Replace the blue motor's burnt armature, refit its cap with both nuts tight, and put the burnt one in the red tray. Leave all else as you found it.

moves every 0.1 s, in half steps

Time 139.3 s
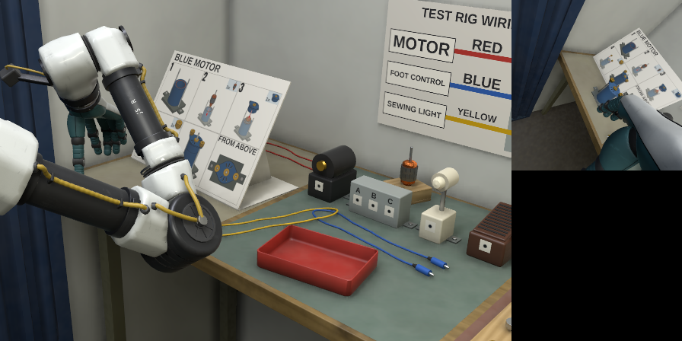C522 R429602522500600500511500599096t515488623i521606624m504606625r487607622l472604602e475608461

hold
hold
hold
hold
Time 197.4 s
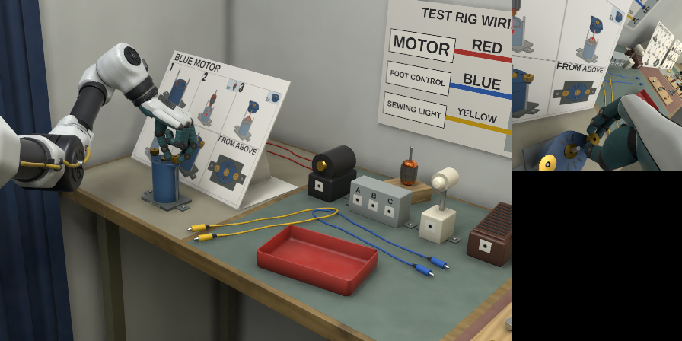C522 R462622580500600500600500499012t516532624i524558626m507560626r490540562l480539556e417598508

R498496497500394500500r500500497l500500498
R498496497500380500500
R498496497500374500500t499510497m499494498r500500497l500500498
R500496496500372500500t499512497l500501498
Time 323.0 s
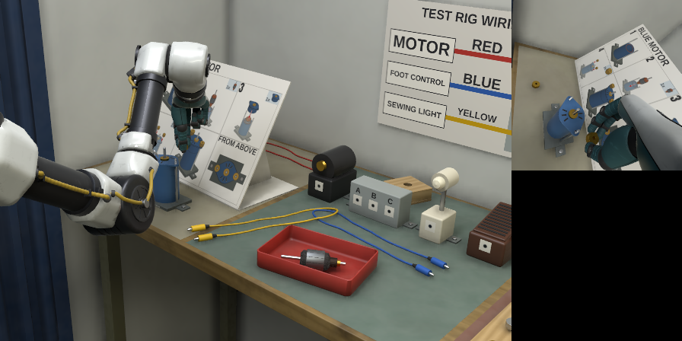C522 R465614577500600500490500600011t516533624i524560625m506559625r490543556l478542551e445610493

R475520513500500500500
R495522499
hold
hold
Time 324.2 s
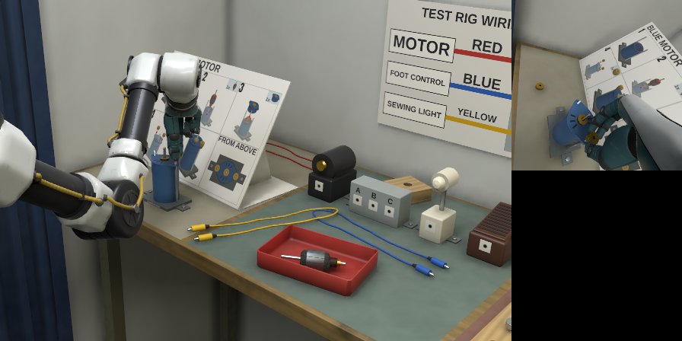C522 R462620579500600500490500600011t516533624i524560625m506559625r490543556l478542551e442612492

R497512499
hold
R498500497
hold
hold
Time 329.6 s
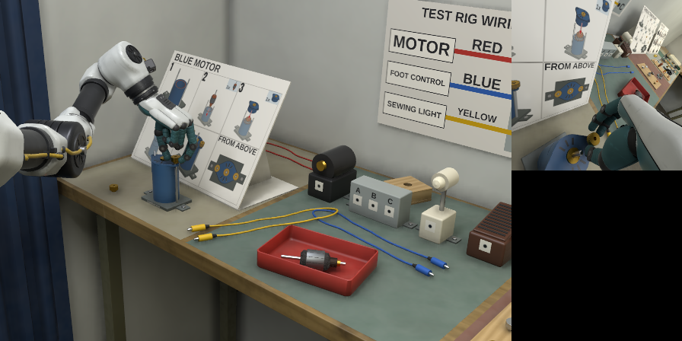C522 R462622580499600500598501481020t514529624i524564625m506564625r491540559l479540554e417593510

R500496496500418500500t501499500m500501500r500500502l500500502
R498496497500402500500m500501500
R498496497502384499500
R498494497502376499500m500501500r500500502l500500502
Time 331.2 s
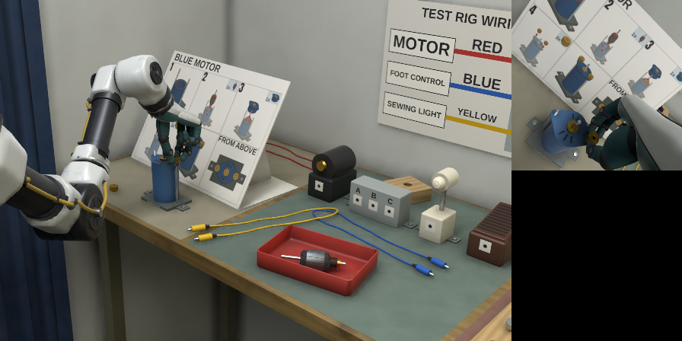C522 R462622579499600500571501571012t514533624i524560626m507560625r490540563l479539557e426615496

R497494499499626498500i498493497l501501497
R497494499499626498500r500500497
R497494499499616498500
R499494498499598498500t504514496i499494498r500501497l500500498
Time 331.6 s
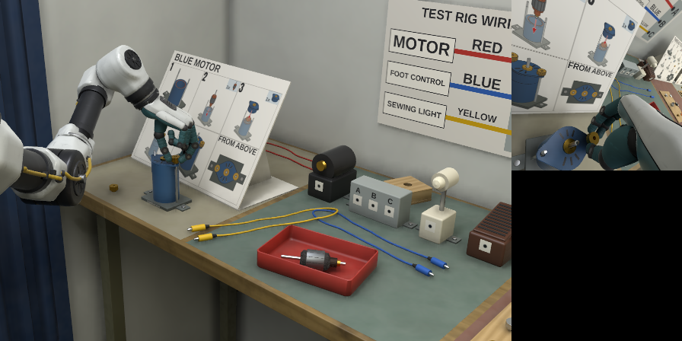C522 R462622579499600500600501501012t513533624i524560625m507560625r490540560l479540554e417604505

R499494498501582497500
R499494498499570498500
R499494498499552498500t505514496m499494498r500501498l500501498
R499494498500528500500
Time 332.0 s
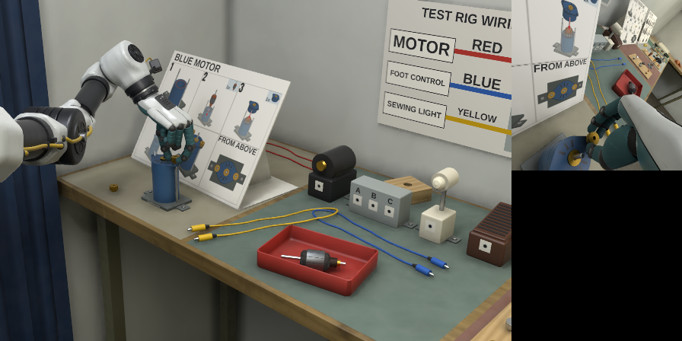C522 R462622580500600500592500462012t514533624i524560625m506560625r490541557l478541552e417588512

hold
Rr500501499l500501499
hold
Rt503509498i499496499m500496499
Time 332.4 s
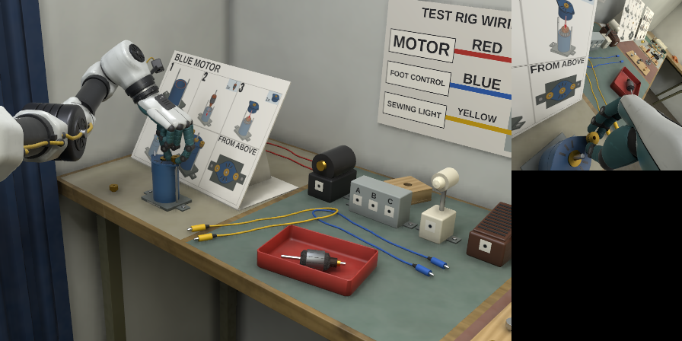C522 R462622579500600500592500460011t514533624i524560625m506560625r490542556l478542551e418587513

R499494498500502500500t501502500i500499500m500499500l500499500
R499494498500494500500t500498500i500501500m500502500r500499501
R499494498500472500500t500497500i500503500m500504500
R499496498499448498500t500496500i500504500m500504500
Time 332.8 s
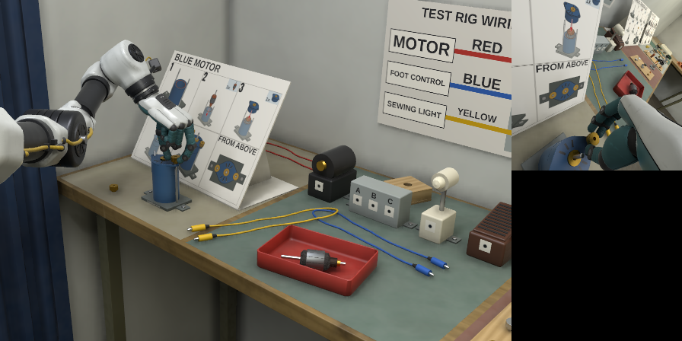C522 R462622580499600500595501470017t514530625i524562625m506563625r490541557l478541551e417589512

R498496497499434498500m500503500
R498496497500422500500r500500502l501500501
R498496497500404500500t501500500i500501500r500499504l501499503
R500496496500386500500
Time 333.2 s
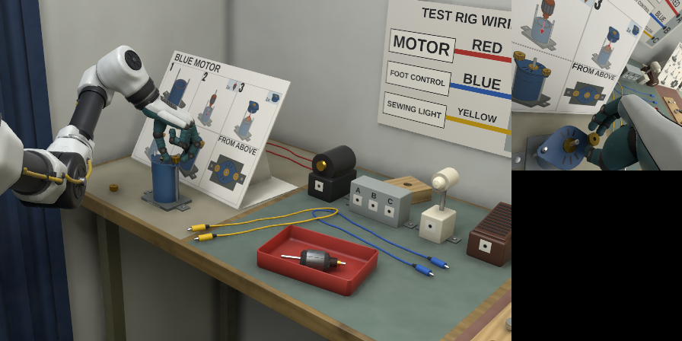C522 R462622580499600499597501525021t514528625i524565626m506565625r490540560l479540553e418605504

R500494496502376499500r500500506l500499506
R498494497502374499500
R497494499502372499500
R497496499500372500500t500506500i500494500m500495500r500500502l501500502
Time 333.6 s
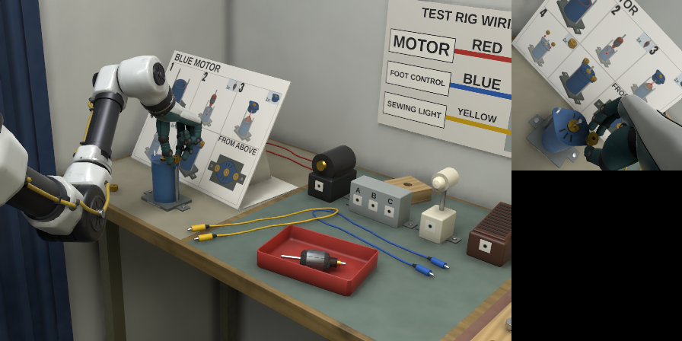C522 R462622580500600500548500587021t515529625i524565626m506565625r490541565l478539558e427616495

R497494499500370500500
R498496497501392502500t500506500i500494500m500495500
R499494498501436502500t500500499i499496500m500495500
R499496498501498502500t500505498i499497499m500499499
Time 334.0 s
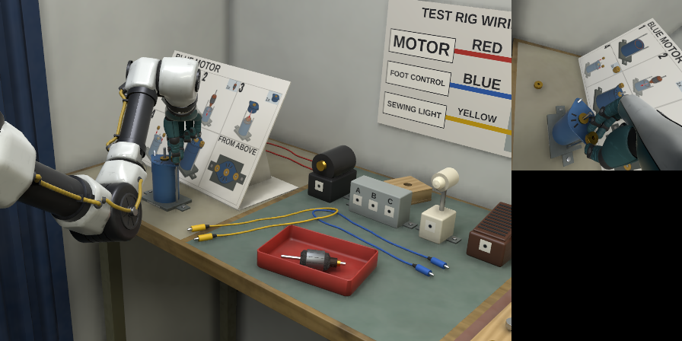C522 R462622580500600500491500600014t515531625i524560626m506559626r490540566l479539559e441613492

R497496499500560500500t501510497i499494498m500497498r500500499l500500499
R496496498500606500500t501516496i499493497m500496497r500500497l500500497
R496494498500624500500t502515496
R497494499500630500500t503515496i498492497m500495498r500500497
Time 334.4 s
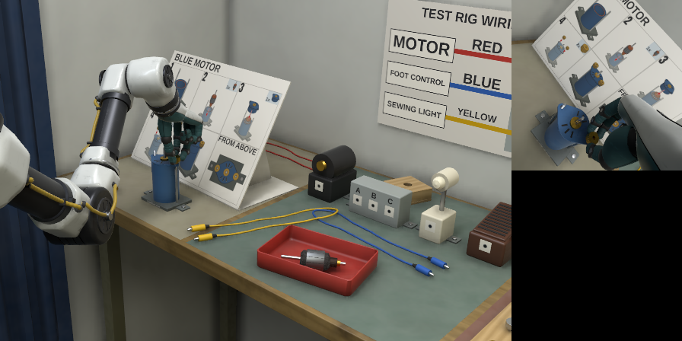C522 R462622579499600500553500585011t513533624i525560626m506559625r491540563l479539556e430616494

R498494501500630500500r500500497l501501498
R498494501499628498500l501501498
R497494499499626498500r499500497l500501498
R499494498499616498500
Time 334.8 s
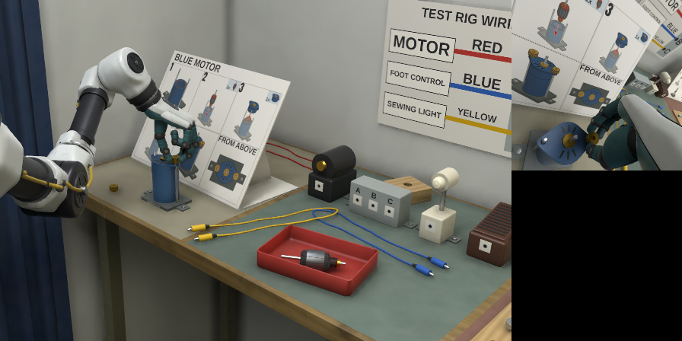C522 R462622579499600500598501519011t513533625i524559625m506559625r490540560l479540554e418608502

R499494498501598497500t505515495r500501497l500500498
R500494500499582498500
R500494500499572498500t505514496i498493498m500496498
R499492498500554500500t502507498i499497499m500498499
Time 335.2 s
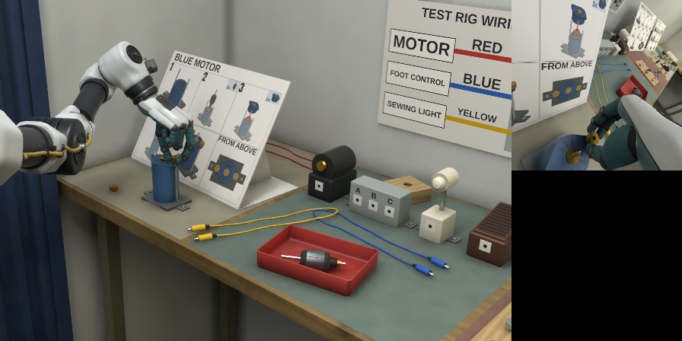C522 R462622579499600500596500472011t513533624i524559625m506559625r491541558l479540553e417592511

R499494498500532500500t500499500i500501500m500499500r499499501l500500501
R499494498500496500500t500497500i500502500m500502500
R499494498500464500500t500496500i500504500m500504500
R498494497502440499500t501496500i500505500m500506500r500500502l500500502
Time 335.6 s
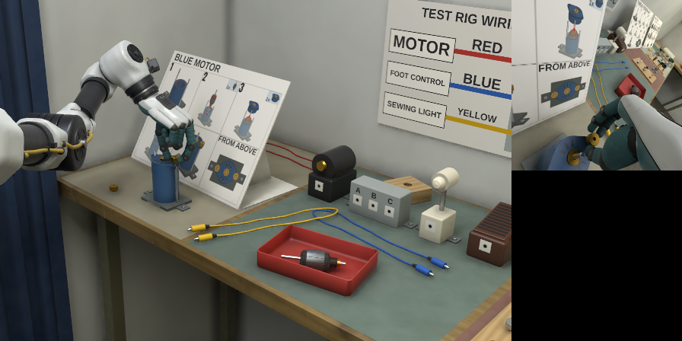C522 R462622580499600500596501474018t513529624i524562626m506562625r490540559l478540553e417591511

R498494497500430500500t502497500m500505500l501498503
R498496497500412500500t502499500m500502500r500501504l501498503
R501496497500396500500r500500504l501499503
R500498496502382499500
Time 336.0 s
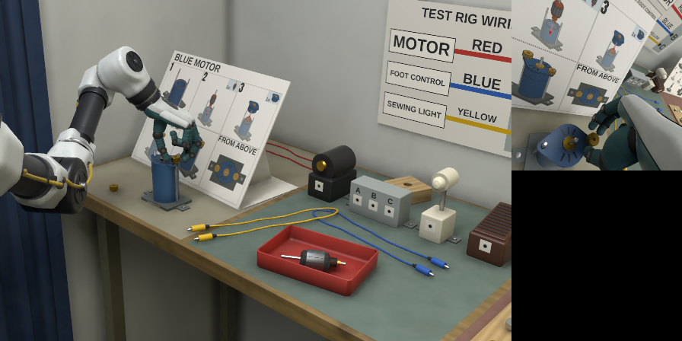C522 R462622580499600500595501532023t515527624i524566626m506566625r490540563l479539557e418607503

R498496497502376499500t500501500r500500502l500500502
R498496497501372497500r500500502
R497494499499372498500t500504500i499495500m500497500r500500502l500500502
R497494499500372500500t500506500i499494500m500495500
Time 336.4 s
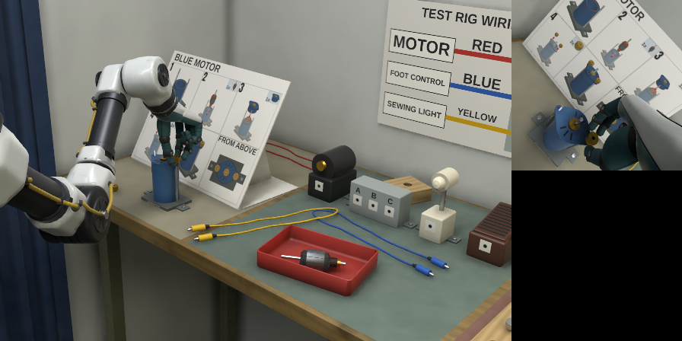C522 R462622579500600500550500586021t515529625i524565626m506565625r490540565l479539559e428616495

R497494499501374502500i500494500
R499496498501410502500t500500499i500494500m500495500
R499494498501458502500t500499499i500499499m500495500
R497496499501524502500m500495500
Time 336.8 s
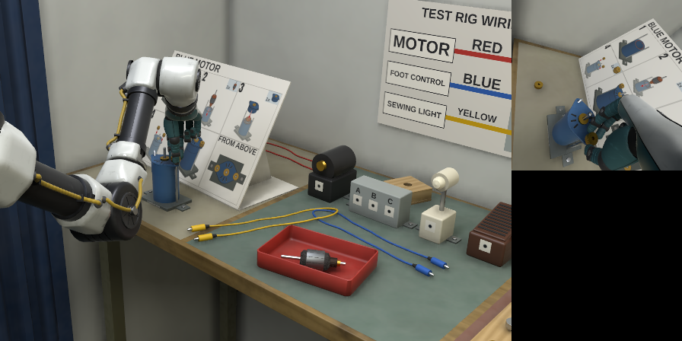C522 R462622580500600500492500600015t515530624i524561626m506559626r490540566l479539560e441613492

R496496498500580500500i499497499m501500500
R495496496500616500500t500506499i499494499m500499499l500500499
R496496498500628500500t501511498i499492499m500497498r500500497l501500498
R498496497500630500500t502514496i499492497m499492496l501500497
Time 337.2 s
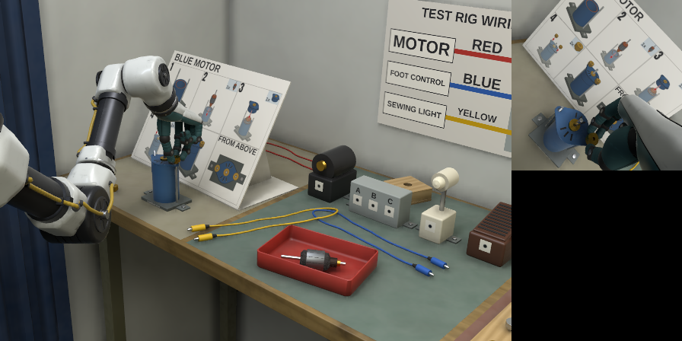C522 R462622580499600500559500580013t514531624i524559626m506559626r490540564l479539559e428616494

R499496498499630498500r500500497
R499496498499628498500i498492498r500500497l501501497
R497496499499624498500i498492498r500500497
R496494498499610498500l501501498
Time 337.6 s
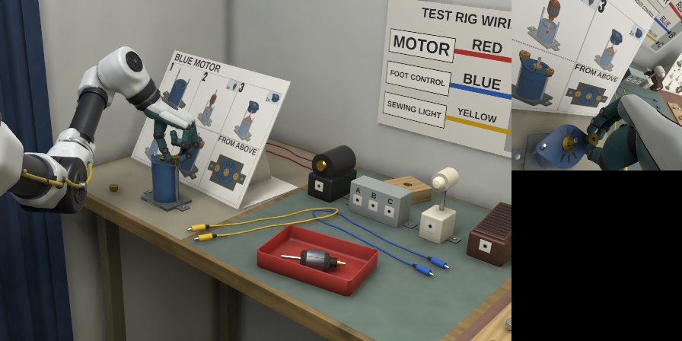C522 R462622580499600500599501512011t514531624i524558626m506558625r490540561l479540555e418607503

R496494498499590498500r500500497l500500498
R497496499499576498500
R499494498500566500500t503513497r500501497l500500498
R498494497500544500500
